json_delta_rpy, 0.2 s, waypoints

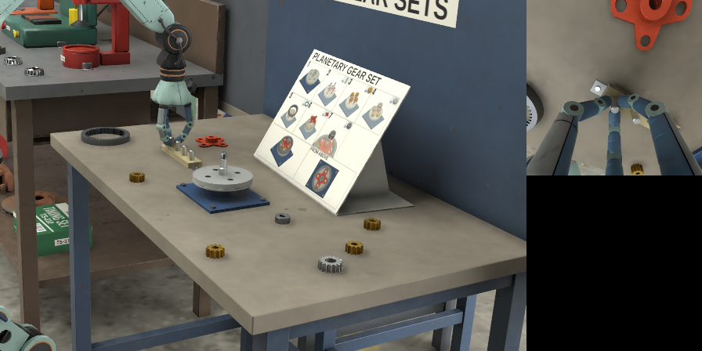R 460 -186 34, 0 0 -100, -27 -96 0, 12, tips 0 -13 147, 13 8 146, -13 8 146. Base. Camera -891 -1692 619, 71 63 -32, 67 -74 5

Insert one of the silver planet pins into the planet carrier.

{"arm": {"grip": 0.00, "thumb": {"thumb_x": 0.0, "thumb_y": 5.5, "thumb_z": 0.0}, "index": {"index_x": -4.0, "index_y": -3.0, "index_z": 0.0}, "middle": {"middle_x": 4.0, "middle_y": -3.0, "middle_z": 0.0}}}
